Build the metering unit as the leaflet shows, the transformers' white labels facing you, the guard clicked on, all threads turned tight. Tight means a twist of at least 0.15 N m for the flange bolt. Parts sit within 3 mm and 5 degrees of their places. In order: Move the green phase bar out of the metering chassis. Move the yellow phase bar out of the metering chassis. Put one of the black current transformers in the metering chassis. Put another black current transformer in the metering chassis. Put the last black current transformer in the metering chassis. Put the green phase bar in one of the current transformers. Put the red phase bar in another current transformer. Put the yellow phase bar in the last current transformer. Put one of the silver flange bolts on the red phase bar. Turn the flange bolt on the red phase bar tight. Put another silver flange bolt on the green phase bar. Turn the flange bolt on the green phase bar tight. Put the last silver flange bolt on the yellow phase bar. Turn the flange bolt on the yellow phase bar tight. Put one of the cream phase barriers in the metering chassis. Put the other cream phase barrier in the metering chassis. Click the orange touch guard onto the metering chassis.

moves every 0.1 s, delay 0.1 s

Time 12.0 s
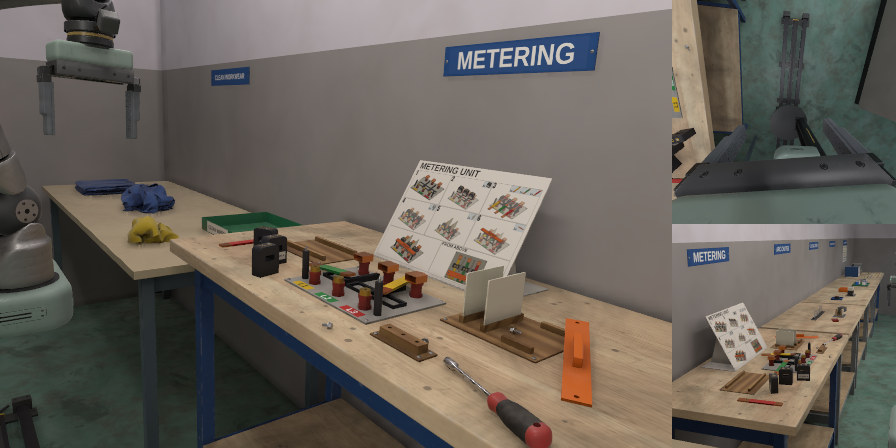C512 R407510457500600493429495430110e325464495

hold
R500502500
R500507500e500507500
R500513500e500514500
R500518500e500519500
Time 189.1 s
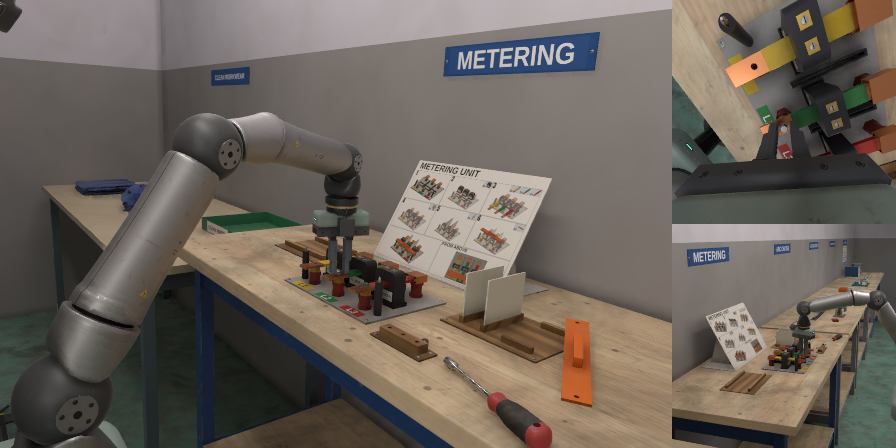C512 R505580520500600500591500541017e454511446

R500500500500448500500
R500500500500445500500e511503493
R500501500500445500500
R500500500500445500500
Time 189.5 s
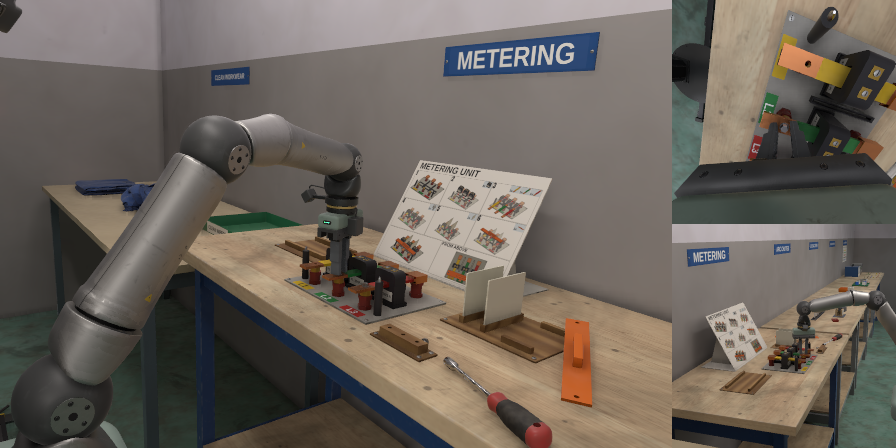C512 R505580520500600500532500595017e458512443

R499500500500444500500
R501500500499445500500
R500500500499445500500
R500500500500445500500e512504493
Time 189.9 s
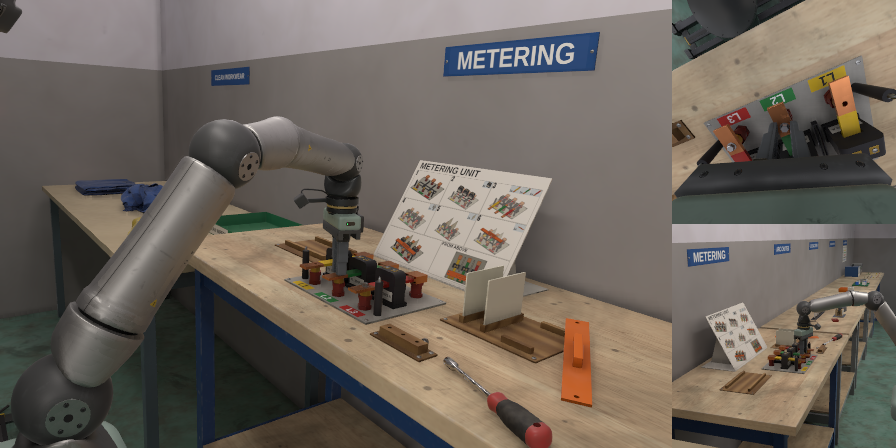C512 R505580521500600500450500587017e461513442

R500500500500445500500
R500500500500445500500
R500500500500444500500
R500500499500444500500
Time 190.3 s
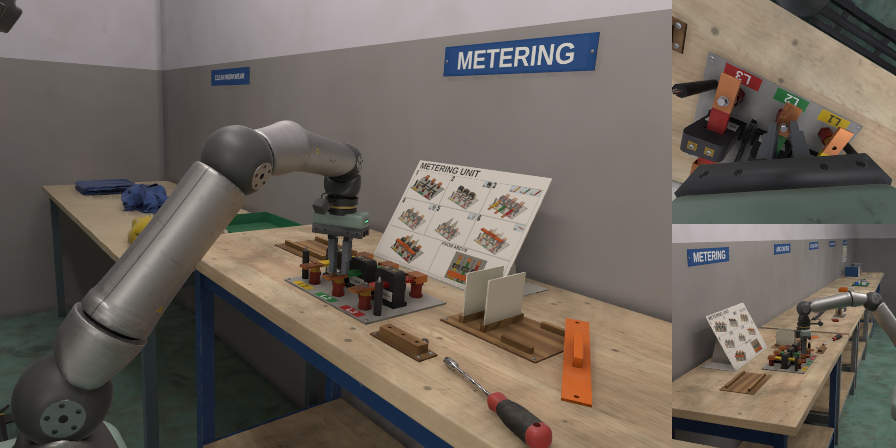C512 R505579520500600500402500520017e466515439

R500500500500445500500e514507494
R500500500500445500500
R501501500500445500500
R499500500500444500500
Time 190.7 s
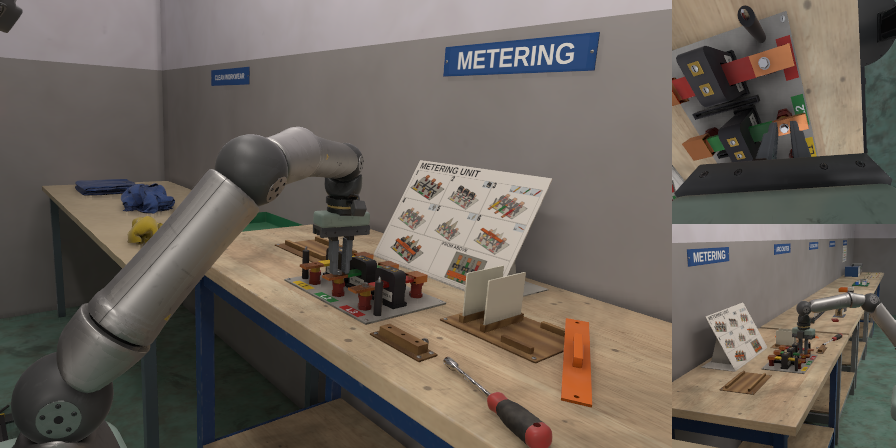C512 R505580520500600500420500440017e472518436

R500500500500444500500
R500501500500445500500e514511496
R500500500500445500500
R501500500500445500500
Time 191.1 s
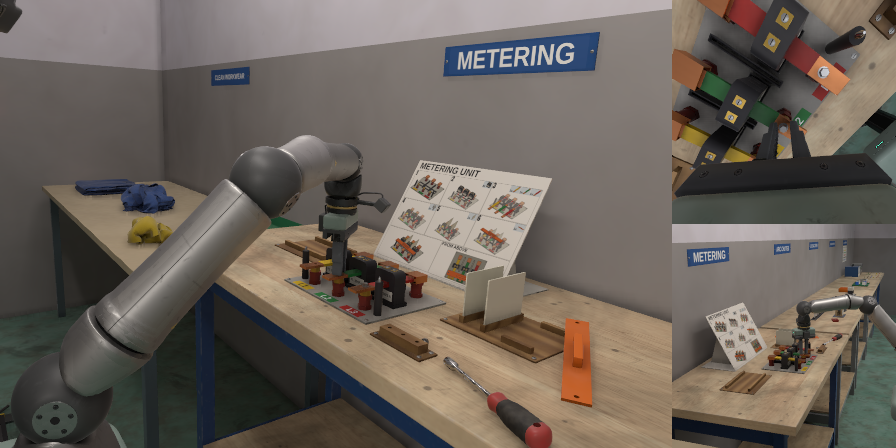C512 R505580520500600500493500400017e477523434

R500500500500446500500
R500500500500453500500e512510497
R500500500500462500500
R500501500500478500500
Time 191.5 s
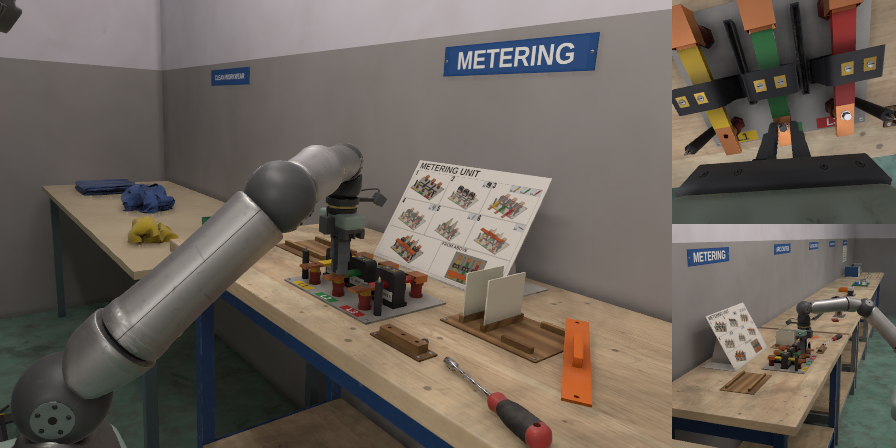C512 R505579520500600500560500420017e482527433

R500500500500493500500
hold
hold
R500500500500501500483
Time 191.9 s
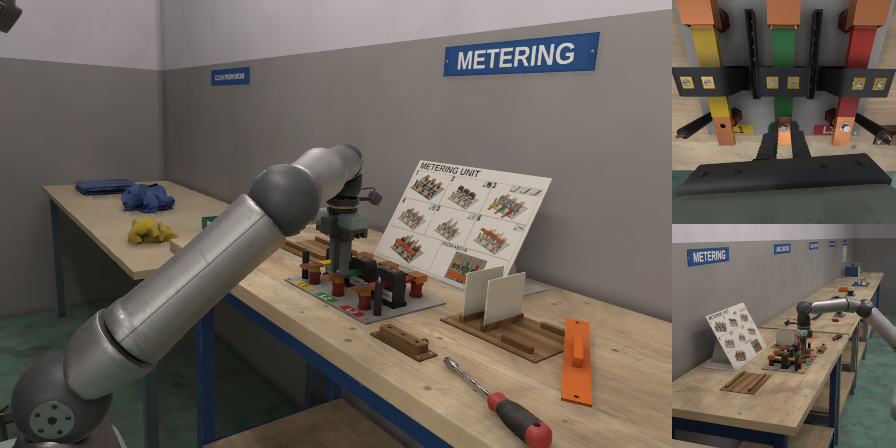C512 R505579520500600500565500424017e483527433

hold
hold
hold
R500500499500502500500
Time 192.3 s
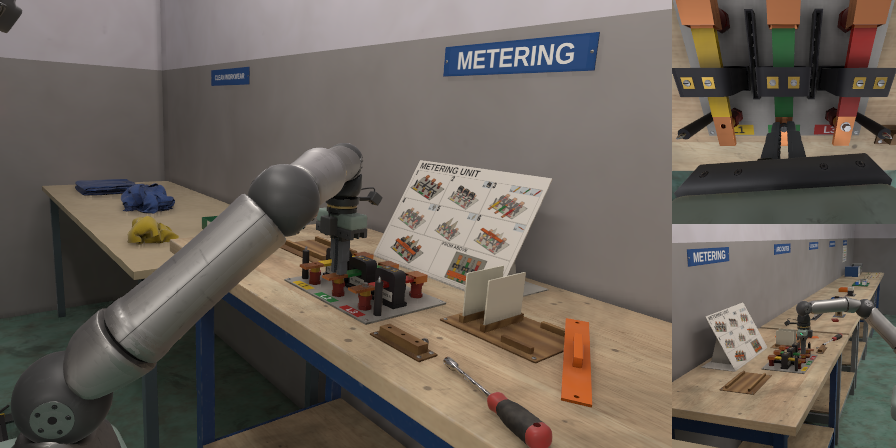C512 R505579521500600500565500424009e483527433

R500500499500515500500
R500500499500531500500
R500500499500544500500
R500500499500552500500e489490503
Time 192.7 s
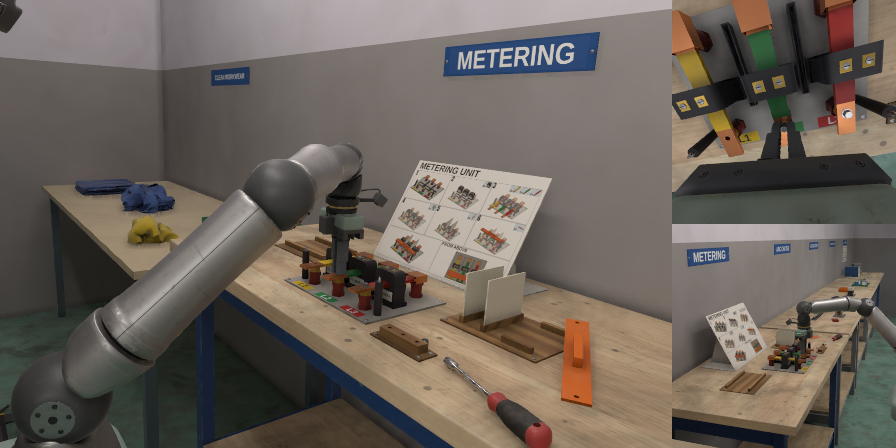C512 R505579521500600500528501404009e479524434

R500500499499556500500
R500500499499556500500
R500500499499556500500
R500500499499556500500e489492505
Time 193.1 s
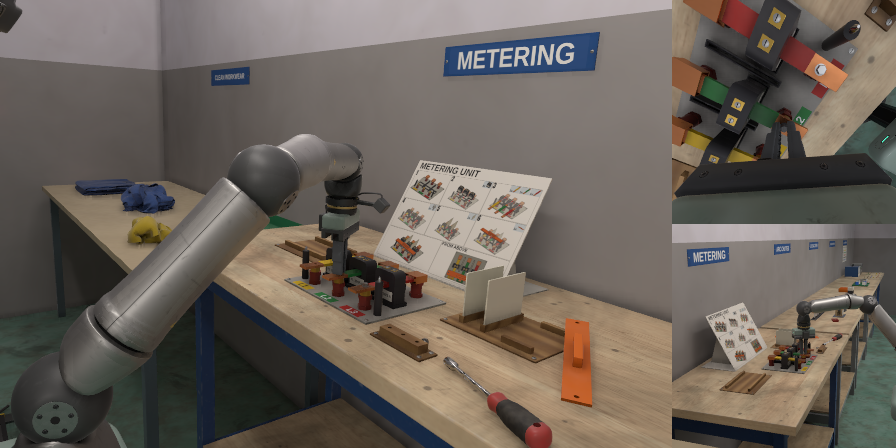C512 R505580521500600501447500415009e474520436

R500500499499556500500
R500500499499556500500
R500500499499556500500
R500500499500556500500
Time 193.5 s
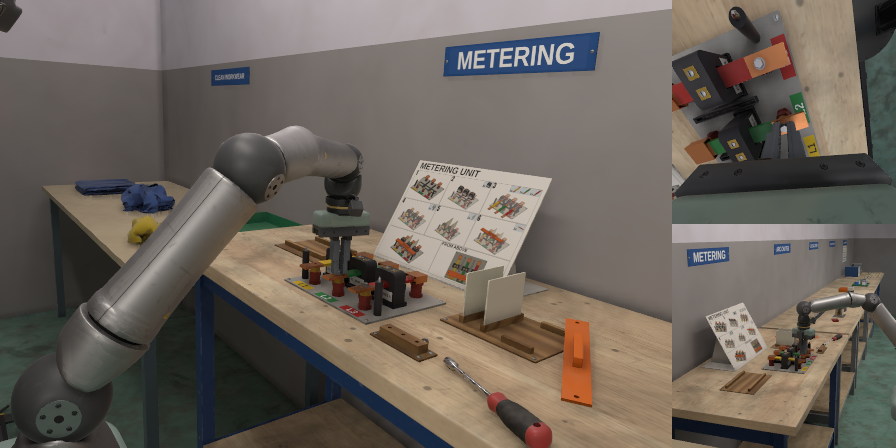C512 R505580521500600500404500474009e470517437

R500500499500556500500e490495505
R500500499499556500500
R500500499499556500500
R500500499500556500500
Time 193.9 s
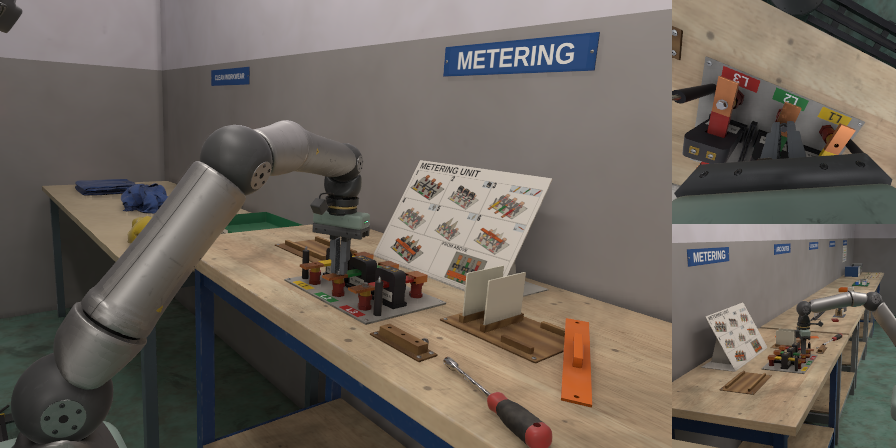C512 R505580521500600500416500555009e465515440

R500500499500556500500
R500500499500556500500
R500500499500556500500e493498505
R500500499500556500500
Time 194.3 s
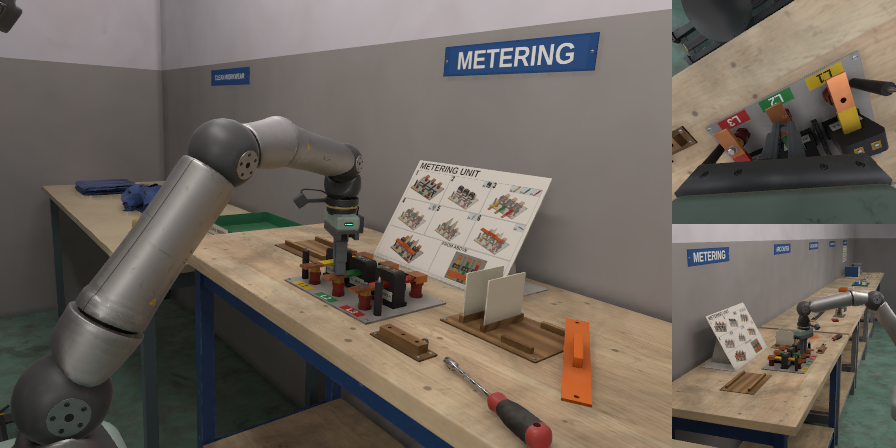C512 R505580521500600500497500600009e459513443

R500500499500556500500
R500500499500556500500
R500500500500555501500
R500500500500554501500
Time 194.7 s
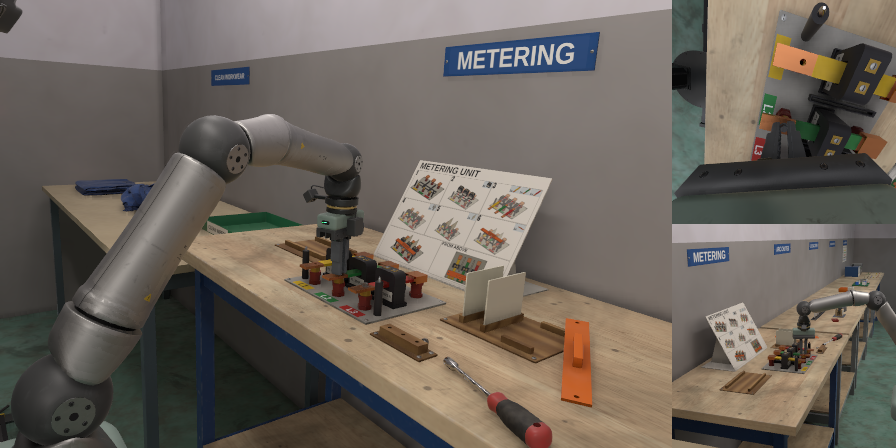C512 R505580521500600500573500569009e456512445

R500500500500548500500
R500500500500538500500
R500500500500522500500
R500500500499507500510
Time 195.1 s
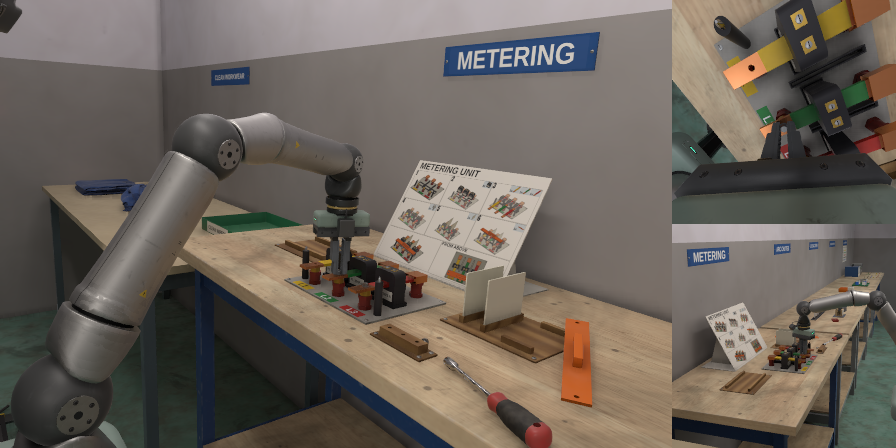C512 R505580521500600500598500519009e453511447

R500500500499501500508
R500500500500497500500
R500500500500484500500e505500495
R500500500500469500500
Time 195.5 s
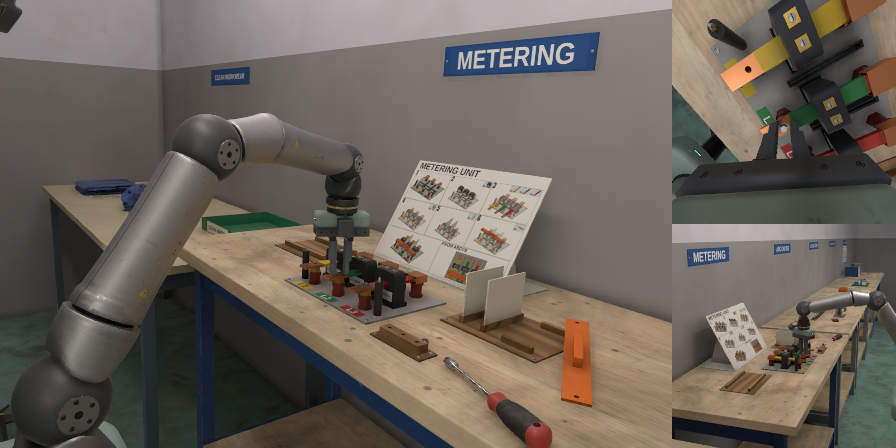C512 R505580521500600500596500528017e454511447

R500500500500456500500
R500500500500448500500
R500501500500445500500
R500501500500445500500
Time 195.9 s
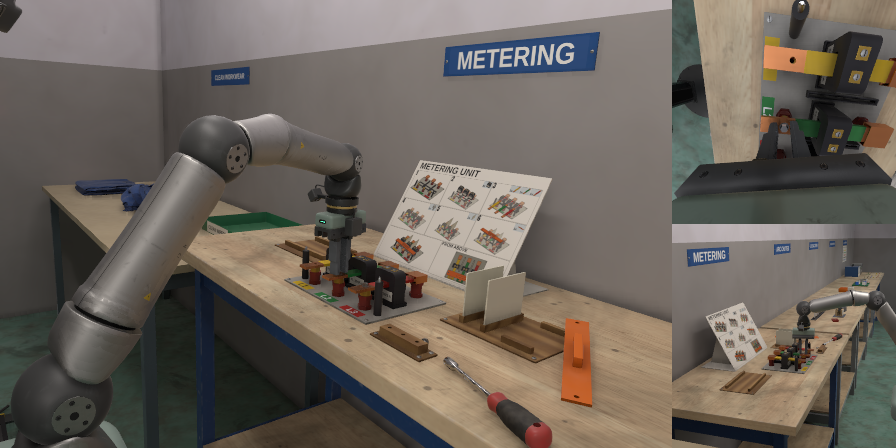C512 R505580521500600500551500586017e457512445

R500500500500445500500
R500500499500445500500
R500500500500444500500e512504492
R500500500500445500500
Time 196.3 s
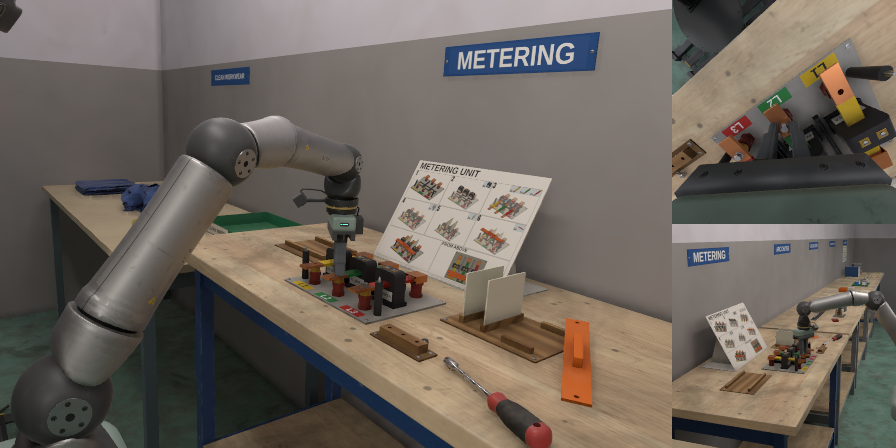C512 R505580520500600500480500598017e459512443

R501500500500445500500
R499500500500444500500
R500500500500445500500
R500500500500445500500
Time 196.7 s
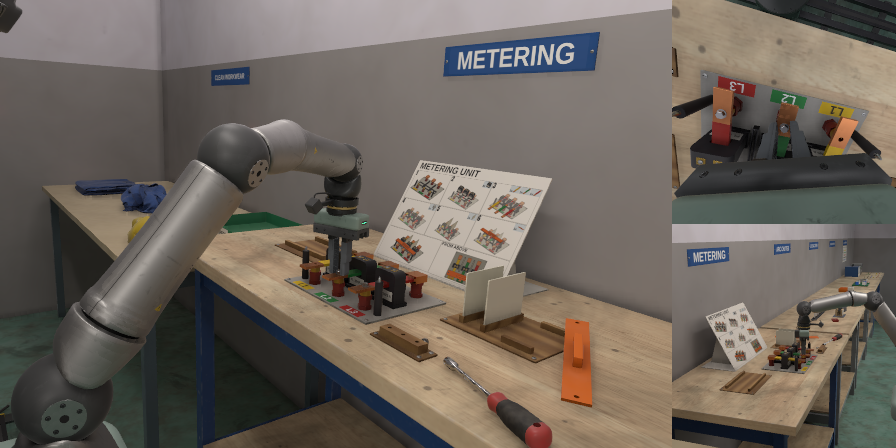C512 R505580520500600500408500540017e465515439

R500500500499444500500e514507495
R500500500499445500500
R500500500500445500500
R500500500500445500500
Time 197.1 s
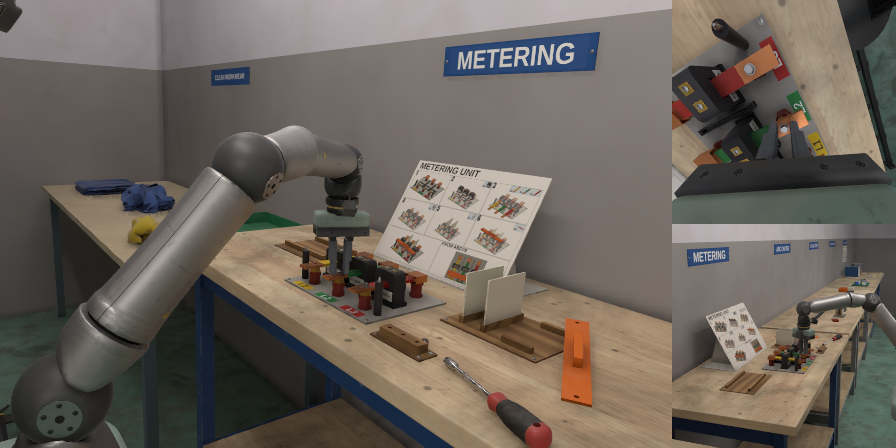C512 R505580521500600500409500458017e470517437

R500500500500445500500
R500501500500445500500e514510494
R500500500500444500500
R501500500500444500500
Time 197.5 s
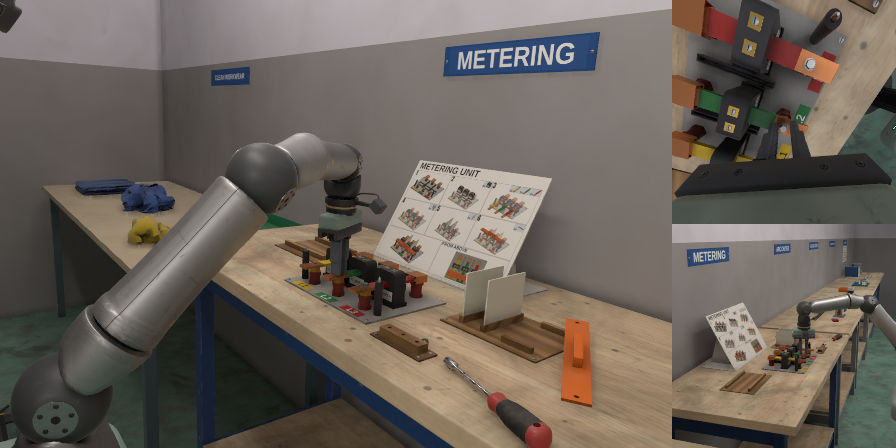C512 R505580520500600500472500404017e476521435

R500500500500445500500
R500500500500446500500
R500500500500452500500e513511497
R500500499500462500500
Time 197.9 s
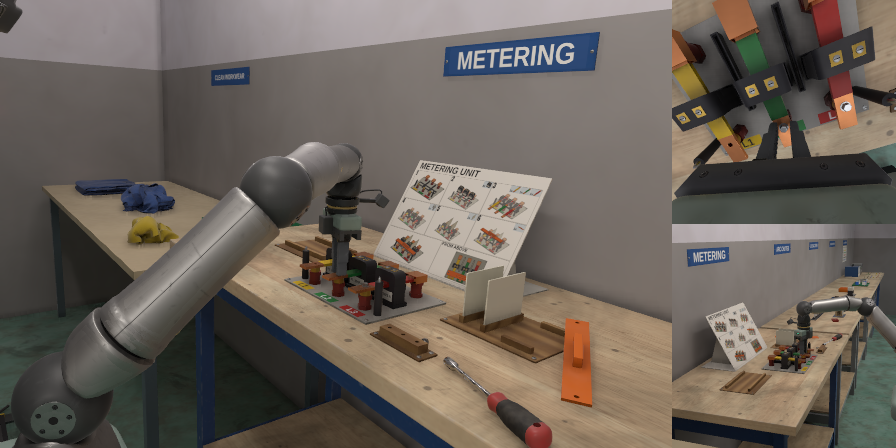C512 R505580520500600500550500413017e481526433

R500501500500479500500
R500500500500493500500
R500500500
hold
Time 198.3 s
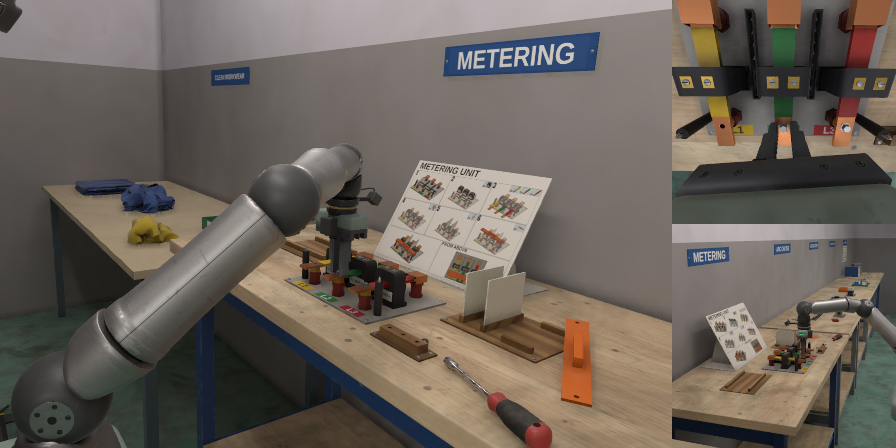C512 R505580520500600500566500424017e483527433

R500500500500501500483
R500500500
hold
hold
